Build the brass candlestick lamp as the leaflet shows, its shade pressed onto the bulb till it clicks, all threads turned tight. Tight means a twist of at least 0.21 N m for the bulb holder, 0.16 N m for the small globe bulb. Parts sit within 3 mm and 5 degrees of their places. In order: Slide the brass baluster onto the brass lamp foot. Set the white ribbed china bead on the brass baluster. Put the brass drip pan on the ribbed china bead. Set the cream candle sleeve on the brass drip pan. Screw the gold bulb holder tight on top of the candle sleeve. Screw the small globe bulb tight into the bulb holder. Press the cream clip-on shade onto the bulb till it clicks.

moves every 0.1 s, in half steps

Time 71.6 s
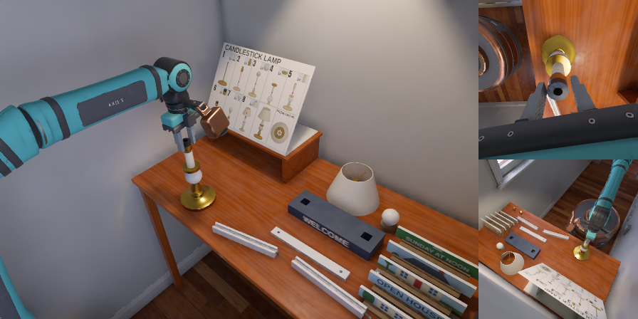C538 R443647461500600499549501587040

R498498499502370500500
R498498499502370500500
R498498499500370500500
R500496498500370500500
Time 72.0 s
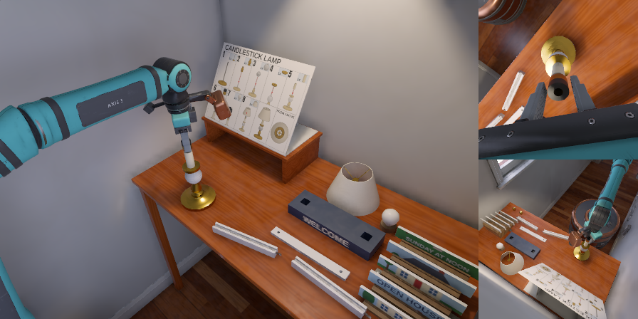C538 R443647461500600500468500595040

R500496498500370500500
R500498498502370500500
R500498498502370500500
R498498499500370500500
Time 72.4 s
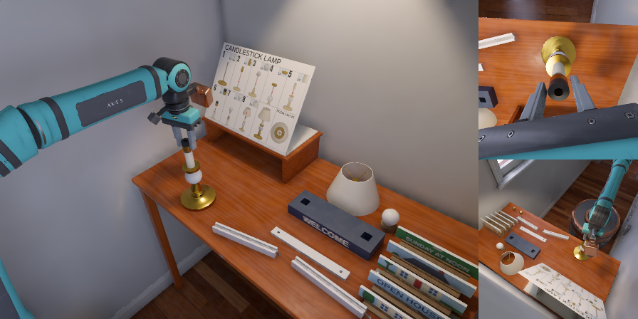C538 R443647461501600500409501540040

R498498499500370500500
R498498499500370502500
R500498498500370502500
R500496498500370500500
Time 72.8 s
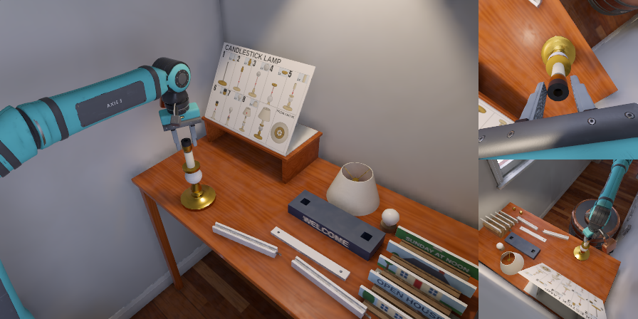C538 R443647461500600500408500460040

R500498498500376500500
R500496498500408500500
R500498498498446500460
hold
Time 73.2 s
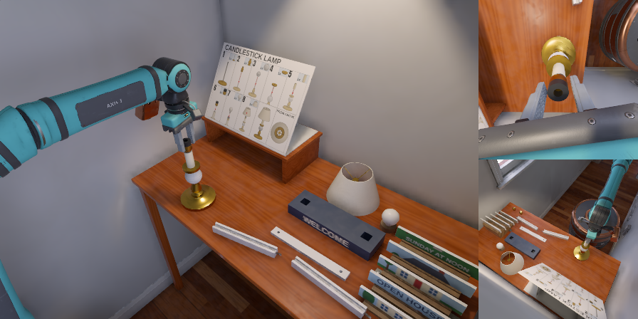C538 R443647461500600500449501414030

R498498499500504500500
R498500499500546500500
R498500499500586500500
R498500499500614500500
